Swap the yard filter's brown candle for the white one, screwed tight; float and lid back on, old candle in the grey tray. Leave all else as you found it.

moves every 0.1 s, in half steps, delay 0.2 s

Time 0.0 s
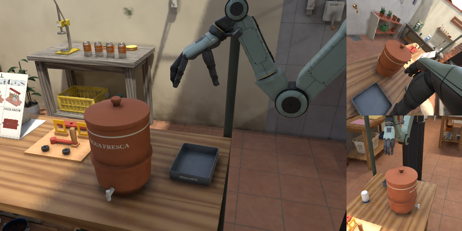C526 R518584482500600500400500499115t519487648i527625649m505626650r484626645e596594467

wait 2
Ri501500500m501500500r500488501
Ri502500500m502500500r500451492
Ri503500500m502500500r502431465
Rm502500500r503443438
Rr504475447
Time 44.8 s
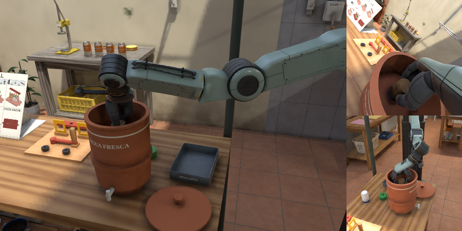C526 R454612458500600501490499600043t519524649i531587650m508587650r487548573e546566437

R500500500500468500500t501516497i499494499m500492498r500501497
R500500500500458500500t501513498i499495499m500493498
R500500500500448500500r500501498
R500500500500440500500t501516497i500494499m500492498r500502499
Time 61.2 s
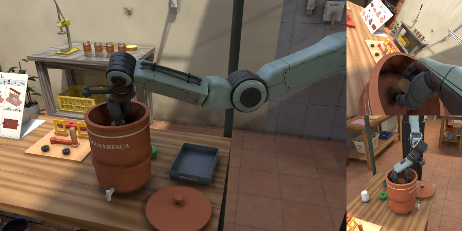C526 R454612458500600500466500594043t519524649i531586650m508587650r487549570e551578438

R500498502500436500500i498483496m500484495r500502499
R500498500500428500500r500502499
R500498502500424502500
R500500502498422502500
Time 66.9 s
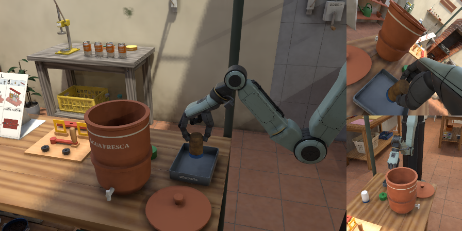C526 R520635478500600500403500524042t519525649i531586650m508587650r487552568e613633456

R502558500
R502554500
R500540500
R500524500t503525494i498487497m500488496
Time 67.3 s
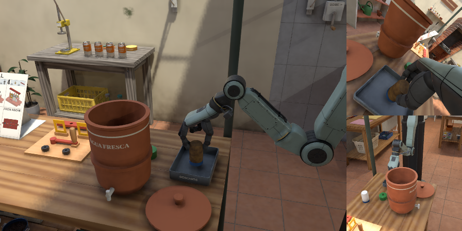C526 R520647478500600500403500524042t519525649i531586650m508587650r487552568e620635455

R500516500t501509499i499496499m500496499
Rt500501500i500501500m500501500
Rt500501500
Rt500501500i500501501m500502501
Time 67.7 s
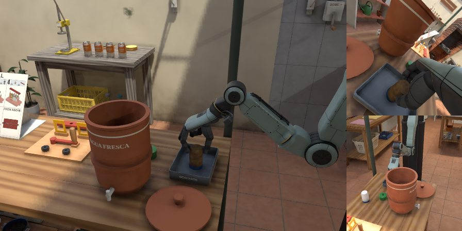C526 R520649478499600500403499524045t519522649i531586650m508587650r487552568e621635454

Rt500500499i500501500
Rt500498500i500503500m500503500
Rt501495500i500507500m500506500r500499503
Rr500499506
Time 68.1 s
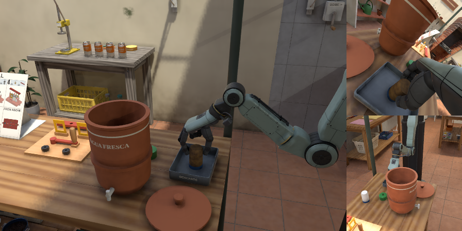C526 R520651478500600500403500524049t518521648i531589650m508589650r487552568e622635454

Rt501498500i499503500m500503500r500499506
R500496498r500499506
R500474498t500497500i500503500m500504500r500498505
R500448500t500496500i500504500m500505500r500498505
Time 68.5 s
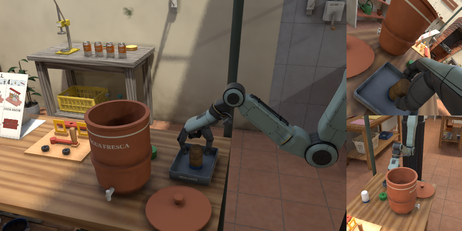C526 R520650478500600500403500524058t519517649i531594650m508594650r487550575e622635454

R496424506t500497500i500504500
R487412513
R470418528500502500500
R451434543
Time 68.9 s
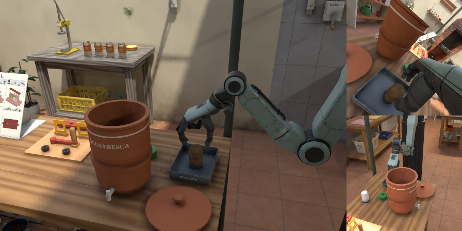C526 R518635479499600500403499524065t519514649i531598650m508599650r487548579e612633457

R438458558500502498500
R431480567
R427498569
R427510569500502502500
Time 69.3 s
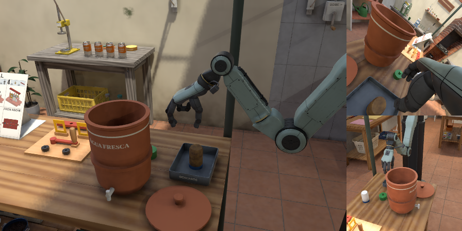C526 R505625491501600500403501526066t519514649i531599650m508599650r487548580e596624465

R427520569
R427524567502502502500
R427526567
R429528567
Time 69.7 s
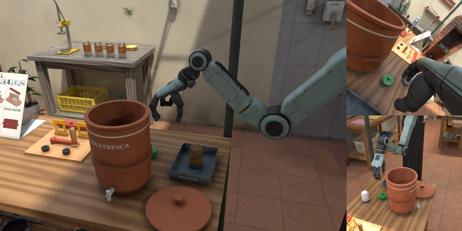C526 R489629507501600499404502527066t519514649i531599650m508599650r487548580e585616473

R431528563502502504500
R435526561
R440524558
R442524552502502504500
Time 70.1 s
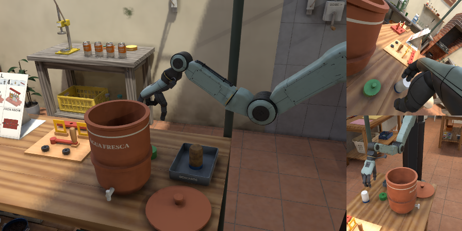C526 R474634521501600499404502528066t519514649i531599650m508599650r487548580e576605481

R455518541
R472512526504502502500
R487506513
R494502504
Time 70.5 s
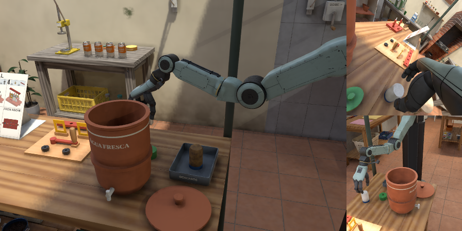C526 R464638530501600500404501529066t519514649i531599650m508599650r487548580e569594487

hold
R500502500500500502500
hold
hold
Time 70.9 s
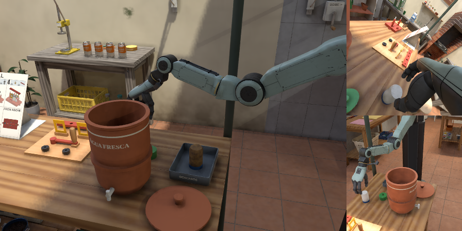C526 R463638531500600500404500529066t519514649i531599650m508599650r487548580e568593487

hold
R500518496t500503500i500497500m500497500
R502536494t500505500i500498500m500498499
R502546494t501514499i500494499m500494498r500500497
R500546498t500502500i500498500m500497500r500500501
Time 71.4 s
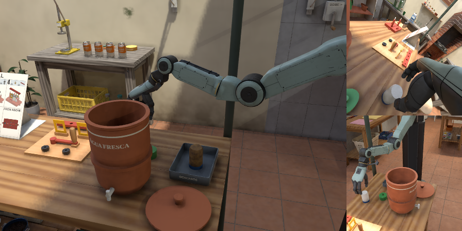C526 R463641530500600500404500529063t519515649i531597650m508598650r487548580e569595486

R502538500t500502500i500496500m500495501r500500501
R502528500t499497500i500494500m500493501
R500514500i500491500m500491500
R500504500i500495500m500495500
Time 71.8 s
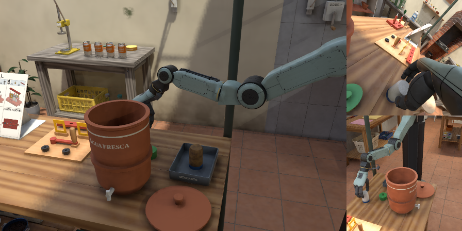C526 R463650530500600500404500529052t520521648i531593650m508592650r487548580e570596486

Rt500499500i500495500m500501500
Rt501509499i500497499m500496498r500500499
Rt502524496i499490497m500489496r500500497
R500500500t503537491i498483496m499482494r500500496
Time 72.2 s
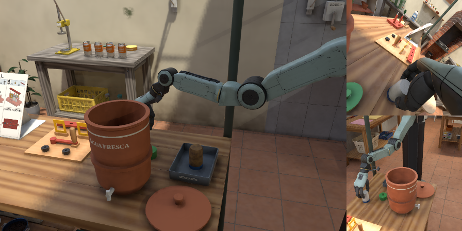C526 R463651530500600500404500529047t519520648i531586650m508587650r487548580e570596486

Rt503538490i498481495m499482494r500500496
Rt503538489i498480495m500480494r500500497
R500494500r500500497
R500472500500496500500r500500497
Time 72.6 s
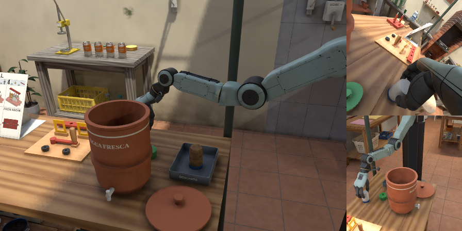C526 R463651530500600500404500529043t519523648i531585650m508585649r487548575e570596486

R500444500500490500500r500501497
R500414498500484500500r500501497
R500398494500476500500t503536490i497482495m499482493r500501497
R499390492500472500500t503534491i497483496m499482494r500501497
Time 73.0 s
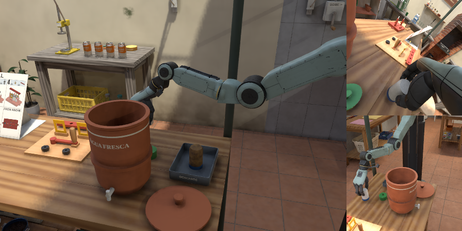C526 R463640530500600500402500522043t519523648i532584650m509585650r487549571e569594487

R497390488498474500500t503533491m499483494
R497390484498474500500i497484496r500502499
R497390480500472498500t503532492
R496392472500472498500t503531492m499484495
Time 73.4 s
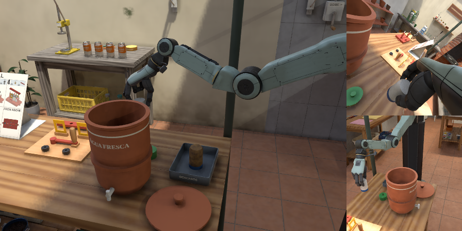C526 R463617527499600500400499501043t519522648i531584650m508585650r487551568e565585491

R495396464498472500500
R495400454498472500500i498485496
R494404445498474498500t503530493
R491414433500474498500
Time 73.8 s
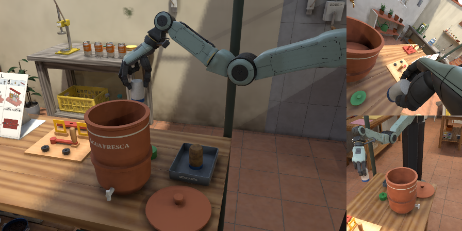C526 R462594519499600501402499480043t519522648i531585650m507585650r487552568e560573493

R490426421500472500500
R488440411498472500500
R487454403498474498500t503532492i498484496
R485470397500474498500
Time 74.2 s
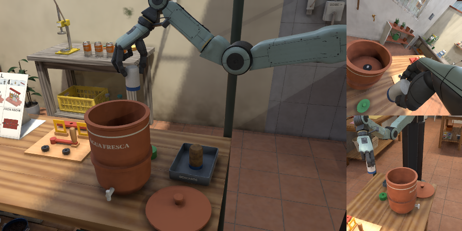C526 R460578502499600501408500460043t519522649i531584650m507585650r487552568e554564488

R486480395500474500500t503534491m500484494
R486492393498474500500
R486504395498472500500
R487526401498472500500
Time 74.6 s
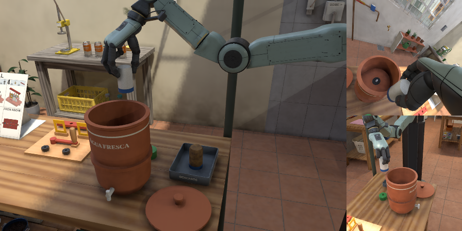C526 R457573479500600501418500442043t519522649i531584650m507585650r487552568e549560478

R488546413500474500500
R493564437500476500500
R495570460498480500500
R497558482498484500500
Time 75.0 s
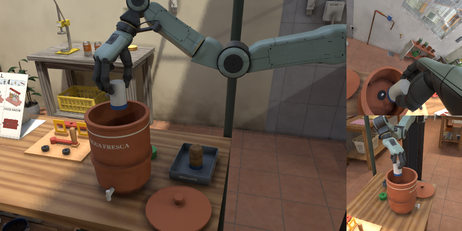C526 R454583460500600501432501427043t519522649i531584650m507585650r487552568e547562469

R500536496500490502500
R502516500500496502500
R502506500
hold
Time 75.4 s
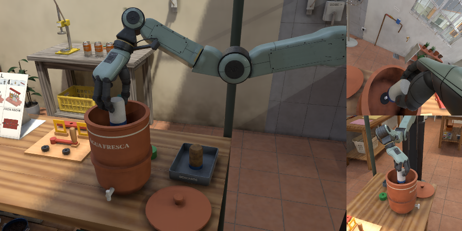C526 R454592457500600501438500421043t519522649i531584650m507585650r487552568e547565468

hold
hold
R500518500
R500540498
R500556498
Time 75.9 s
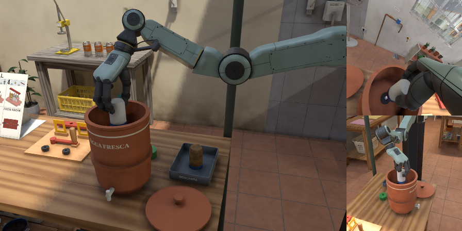C526 R454593457500600500438500421043t519522649i531584650m507585650r487552568e548566468

R500560498
R500552500
R500538500
R502522500t502534491i498483496
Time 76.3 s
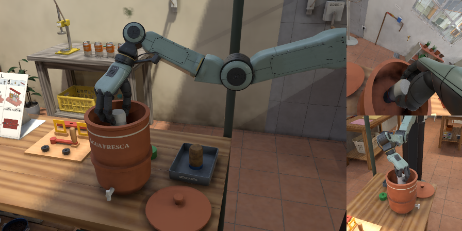C526 R454606457500600500438500421043t519522649i531584650m507585650r487552568e550572467

R502516500
R500512500
R500510500
hold
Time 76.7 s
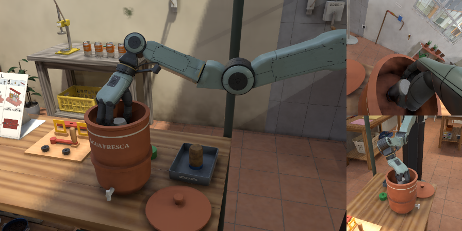C526 R454611457500600500438500421043t519522649i531584650m507585650r487552568e550574467

Rt502533492i498484496m500484495
hold
hold
R500502500498506500500t501532492m500485495
R500502500498518500500
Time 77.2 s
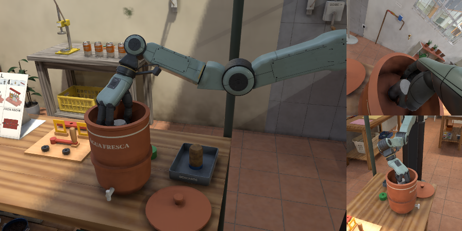C526 R454612457500600501438500422043t519522649i531584650m508585650r487552568e550574467

R498502500500534500500
R498502500500548500500
R498502502500562500500t503531492i498485496
R498502502500572500500
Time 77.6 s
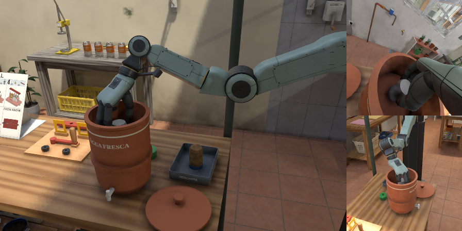C526 R454612457500600500421500439043t518522648i531584650m508585650r487552568e554583465

R498502502502576500500
R498502502502578500500
R498504502500578500500t501516498i499493499m500492498
R498504502500578500500t499500500i500499500m500499500
